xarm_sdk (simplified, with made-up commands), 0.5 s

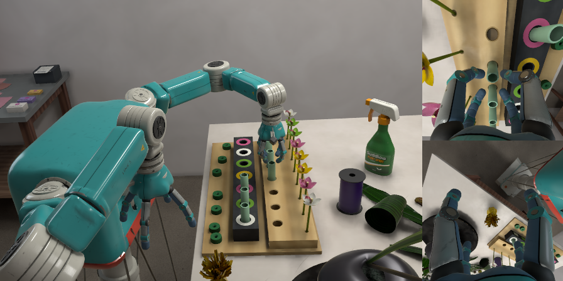R 270 -261 310, 0 0 -100, 0 100 0, 126, tips 0 -73 123, 72 0 123, 0 72 123, -72 0 123. L 450 310 127, 0 0 -100, -59 -80 0, 40, tips 0 27 123, 26 0 123, 0 -27 122, -26 0 123. Base. Camera 562 -931 869, -21 85 -47, 98 20 -7
right.set_servo_cartesian([270.4, -260.9, 309.8, 179.9, -0.2, 180.0])
right.set_gripper_position(850)
right.move_thumb(0.0, -72.6, 123.2)
right.move_index(72.4, 0.0, 123.3)
right.move_middle(0.0, 72.4, 123.3)
right.move_ring(-72.4, 0.0, 123.3)
left.set_servo_cartesian([450.4, 309.7, 126.8, 179.8, 0.1, -36.4])
left.set_gripper_position(270)
left.move_thumb(0.0, 26.6, 122.6)
left.move_index(26.4, 0.0, 122.9)
left.move_middle(0.0, -26.9, 122.5)
left.move_ring(-26.4, 0.0, 122.9)
base.move(0.0, 0.0, 0.0)

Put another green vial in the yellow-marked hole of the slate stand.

right.set_servo_cartesian([270.6, -260.9, 309.8, 180.0, -0.2, 180.0])
left.set_servo_cartesian([450.3, 309.5, 94.4, 179.7, 0.0, -36.2])
left.set_gripper_position(196)
left.move_thumb(0.0, 19.8, 122.6)
left.move_index(19.6, 0.0, 122.9)
left.move_middle(0.0, -21.8, 122.5)
left.move_ring(-19.2, 0.0, 122.9)
